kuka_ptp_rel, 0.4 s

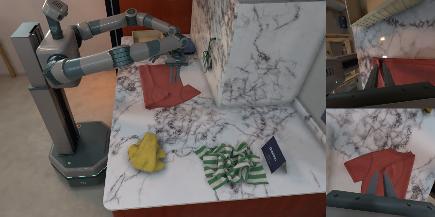R joints 115 22 -118 64 -59 89 -59, 724 -204 113, -9 -1 -100, -99 -7 9, 18. L joints 100 19 -106 61 131 -110 -43, 607 148 57, -60 -4 -80, 79 6 -61, 16. Torso joints 598. Base. Camera 563 -1402 959, 6 75 -66, 100 -8 -1

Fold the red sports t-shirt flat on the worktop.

R: PTP_REL {A1 -0.01, A2 -0.05, A3 0.01, A4 -0.13, A5 0.02, A6 0.07, A7 -0.06}
L: PTP_REL {A1 5.60, A2 1.54, A3 -0.61, A4 8.08, A5 -6.54, A6 10.48, A7 3.48}
